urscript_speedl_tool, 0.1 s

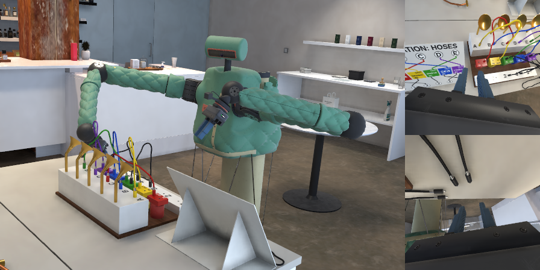R -466 681 2152, 24 71 66, -94 0 35, 32. L 14 412 1629, -57 79 -24, -39 0 92, 23. Base. Camera 780, 2 25 97, 100 -6 0

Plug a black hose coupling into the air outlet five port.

speedl(in_tool([0.033, -0.002, 0.032, 0.00, 0.00, 0.00]), a=5) # right
rq_move(180) # right
speedl(in_tool([0.000, 0.000, 0.000, 0.00, 0.00, 0.00]), a=5) # left
rq_move(202) # left
set_base([0.000, 0.000, 0.00])
